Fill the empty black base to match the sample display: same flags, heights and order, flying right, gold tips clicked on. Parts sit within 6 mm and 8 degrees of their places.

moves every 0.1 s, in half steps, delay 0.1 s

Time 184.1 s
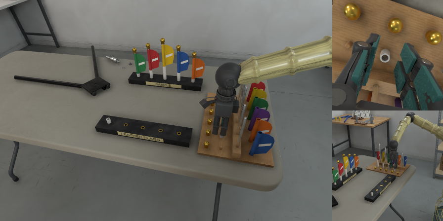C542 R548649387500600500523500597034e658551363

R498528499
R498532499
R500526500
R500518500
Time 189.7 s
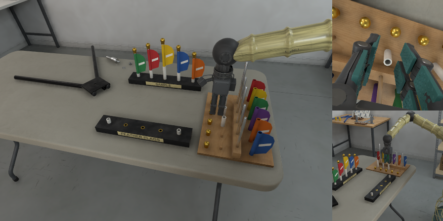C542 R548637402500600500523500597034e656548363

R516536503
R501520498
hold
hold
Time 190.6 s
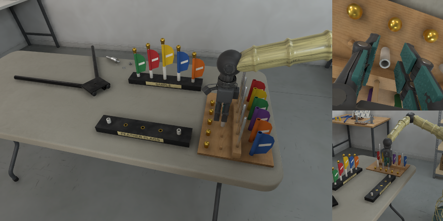C542 R552647403500600500523500597034e659552363

R498518499
R498510499
R500504500
hold
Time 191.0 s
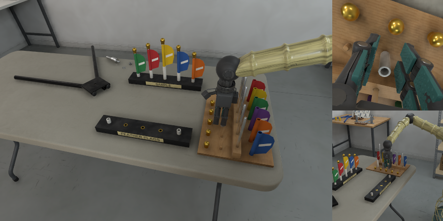C542 R552651403500600500523500597034e658554364

R500498500500500500466
R498498499
hold
hold
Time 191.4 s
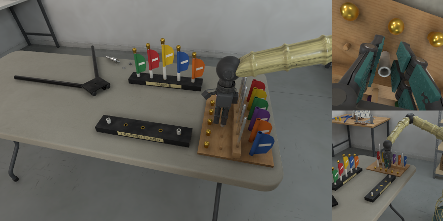C542 R552651403500600500523500597016e658554364

R500498500
R500492500
R498482499
R498464499
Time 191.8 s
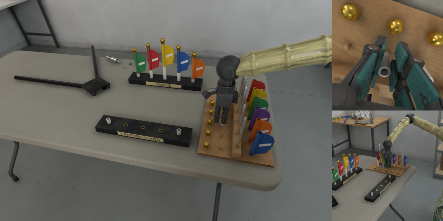C542 R552650403500600500523500597016e658554364

R496448499
R487426499
R472412499e487470497
R446418498
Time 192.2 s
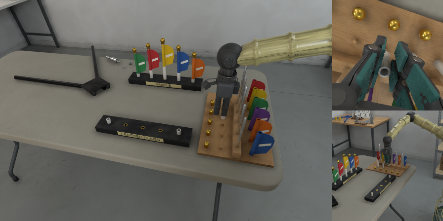C542 R550637403500600500523500597016e659549362

R422436498
R405460499
R398478498
R396492497
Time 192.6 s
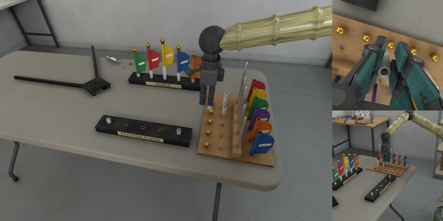C542 R533625403501600500523500597016e646542365

R395498496
R394506497
R395510499
R396512497
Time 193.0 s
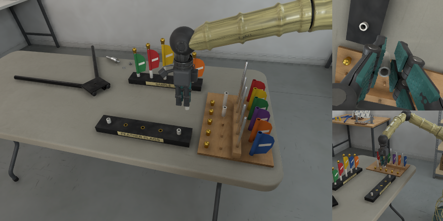C542 R511625402501600500523500597016e625538370

R396514497
R395516499
R397518500
R397518500
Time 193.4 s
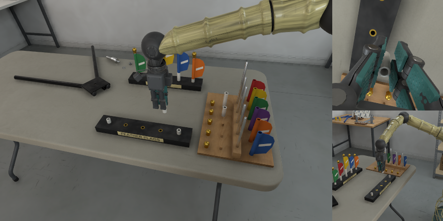C542 R488628402501600500523500597016e603539373

R398520498
R396520497
R398522498
R403532498
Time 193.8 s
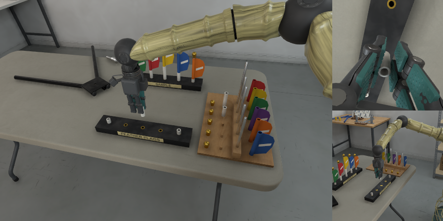C542 R466633402501600499523500597016e581544373

R415540500
R445542499
R475536502
R497520503
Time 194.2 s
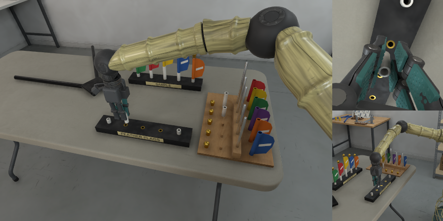C542 R451641401501600500523500597016e562551371

R502508501
hold
hold
R491506508
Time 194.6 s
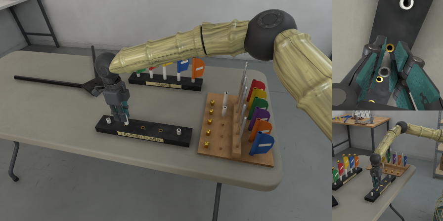C542 R450643402501600500523500597016e562553372

R485514514
R486520509
R496516505
R501510498
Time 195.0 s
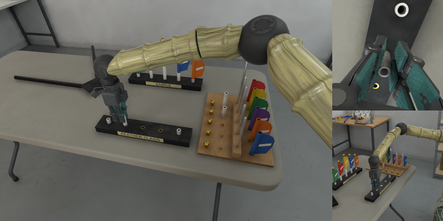C542 R448646404501600500523500597016e559555371

R501506498500502500518
hold
R500502500500500500500
hold
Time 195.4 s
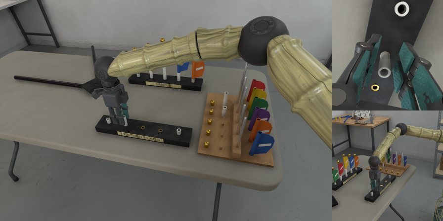C542 R448647404501600500524500597034e559556372

R500494500
R500474500
R503448500
R520426501
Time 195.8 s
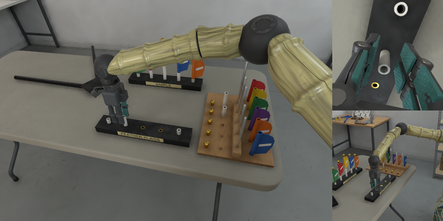C542 R448644404501600500524500597034e559555371

R543420506
R570442511
R593470512
R604494514
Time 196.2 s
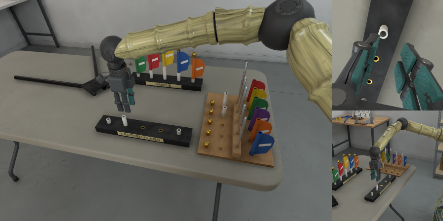C542 R459630405500600501524499597034e569546372

R607504517
R606508516
R604508514
R606508516
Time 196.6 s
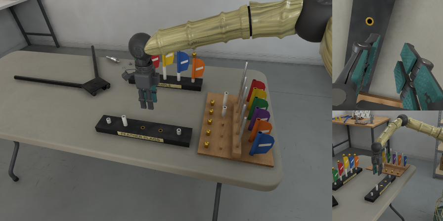C542 R482631408500600500524500597034e591543374

R609508515
R607510514
R606508516
R606506516
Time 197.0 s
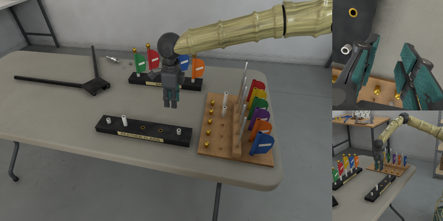C542 R505633411500600500524500597034e612543374

R604508514
R603508513
R604508514
R606508516
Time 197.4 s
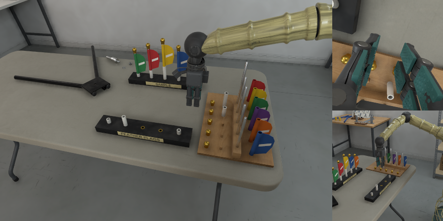C542 R528634414500600500524500597034e632545371

R604510514
R600520513e585530476
R590530512
R562538509
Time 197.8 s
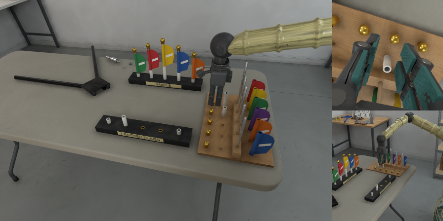C542 R550638417500600500524500597034e651549366

R526534504
R504520501
R500506500
hold
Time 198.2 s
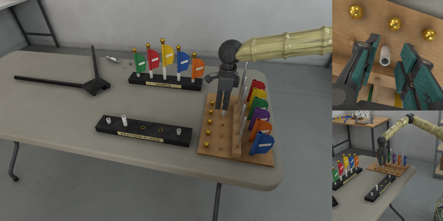C542 R555644418500600500524500597034e657554364

hold
R498512499
R498526499
R498532499
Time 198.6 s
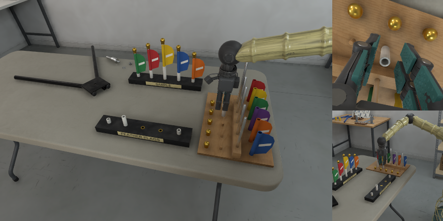C542 R556646418501600500524500597034e657554364

R500528500
R501520498
R500510497
hold
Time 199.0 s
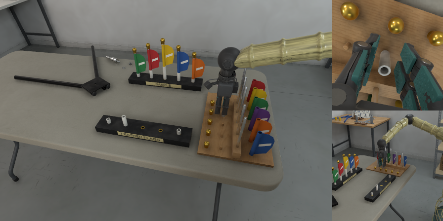C542 R556651418501600500524500597034e657556365

hold
R500498500500500500466
hold
hold
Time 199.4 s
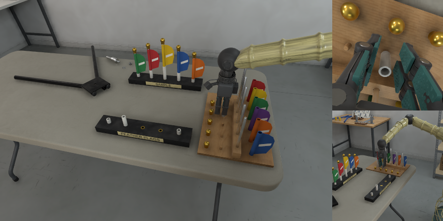C542 R556651418500600500524500597022e656556366

R498500499
R498498499
R498492499
R498482499
R500464500
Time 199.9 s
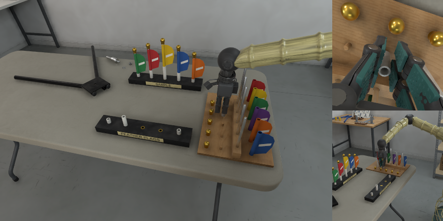C542 R556651418500600500524500597016e657556365

R497446500
R488422495
R475406489
R449412479
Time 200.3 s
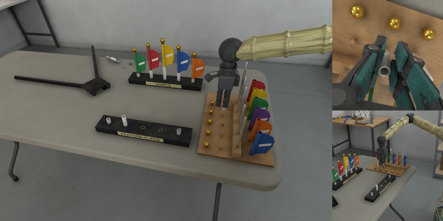C542 R555640418500600500524500597016e657552364

R423432470
R404464464
R397488460
R396506457e421490524
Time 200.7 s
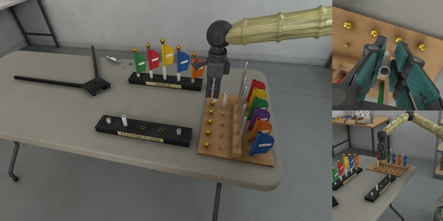C542 R540625412501600500524500597016e647543365

R396514457
R398520459
R397524460
R397528460
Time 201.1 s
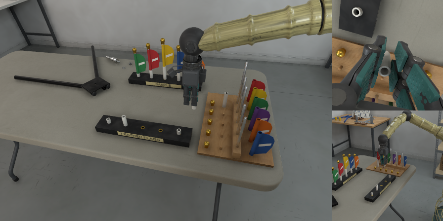C542 R518627404501600500524500597016e629540370

R399530460
R402538460
R414546465
R442548476
